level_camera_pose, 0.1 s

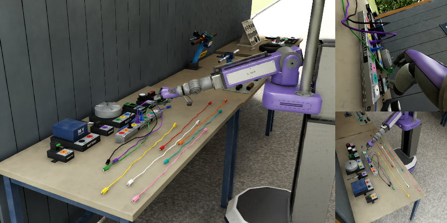R -46 707 1917, -58 73 37, -80 -42 -42, 0, tips 16 36 104, 20 60 104, 7 32 69, -8 28 63, -17 31 56. Base. Camera 805, 0 37 93, 100 -1 0
R489677729442573537420458458000t500500500i500500500m500500500r500500500l500500500 B500500500

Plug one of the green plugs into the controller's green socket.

R489677729444575536418457462000t500510493i500490495r500500499l501500501
